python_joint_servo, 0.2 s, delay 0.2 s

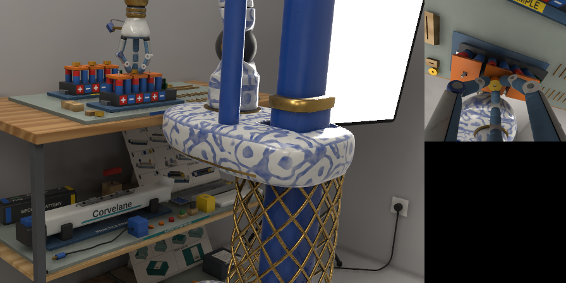R joints -20 4 -6 125 1 51 116, 382 85 987, 0 0 -100, -20 -98 0, 21, tips 0 -19 146, 16 8 146, -15 10 146. Torso joints 518. Base. Camera -907 1133 1186, 65 -72 -24, -73 -68 5
arm.servo_j([-0.356, 0.063, -0.101, 2.185, 0.011, 0.894, 2.025])
arm.gripper.move(0.021)
arm.move_thumb(0.000, -0.019, 0.146)
arm.move_index(0.016, 0.008, 0.146)
arm.move_middle(-0.015, 0.010, 0.146)
torso.move(0.518)
base.move(0.000, 0.000, 0.000)

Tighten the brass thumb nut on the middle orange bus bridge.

arm.servo_j([-0.387, 0.062, -0.131, 2.184, 0.013, 0.895, 2.906])
arm.gripper.move(0.006)
arm.move_thumb(0.000, -0.012, 0.143)
arm.move_index(0.005, 0.007, 0.142)
arm.move_middle(-0.008, -0.001, 0.141)
